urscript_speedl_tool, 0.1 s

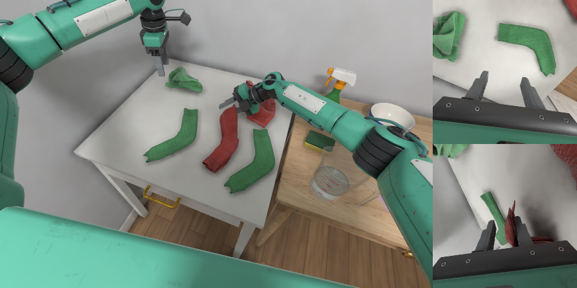R 35 551 593, -79 61 8, 58 78 -23, 34. L -177 381 622, -1 100 0, -4 0 -100, 59. Base. Head 12 52. Camera 1373, 0 79 61, 100 0 0

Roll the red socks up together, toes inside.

speedl(in_tool([0.012, -0.042, -0.159, 0.06, 0.13, 0.11]), a=5) # right
rq_move(176) # right
speedl(in_tool([0.000, 0.000, 0.000, 0.00, 0.00, 0.00]), a=5) # left
rq_move(117) # left
set_base([0.000, 0.000, 0.00])
set_head([0.00, 0.00])
